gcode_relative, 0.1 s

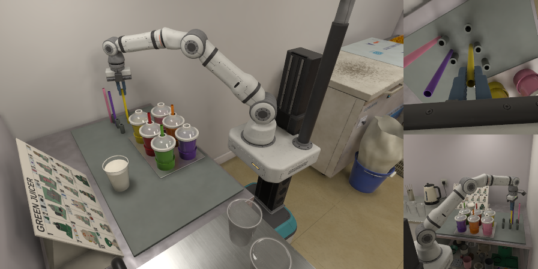R 537 -485 194, 0 0 -100, -95 31 0, 11. Base. Camera 803 656 757, -43 -68 -59, -84 54 1

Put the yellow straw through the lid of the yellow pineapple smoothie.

G91 G1 X-0.1 Y-0.1 Z6.1 A0.0 B0.0 C0.0 S8.7
